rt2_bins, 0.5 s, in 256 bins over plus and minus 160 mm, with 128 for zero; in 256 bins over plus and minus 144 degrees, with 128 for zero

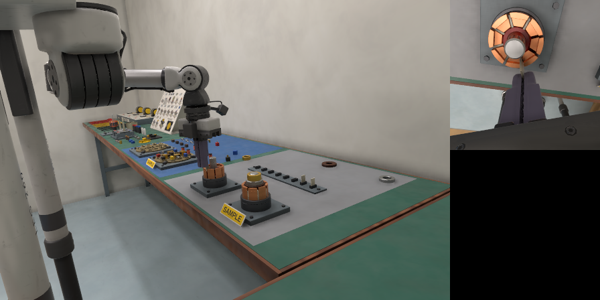R 490 156 88, 0 0 -100, 46 -89 0, 1. Base. Camera 224 -599 305, 40 89 -23, 90 -42 -8

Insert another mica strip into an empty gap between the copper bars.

0 128 128 112 128 128 128 255 128 128 128
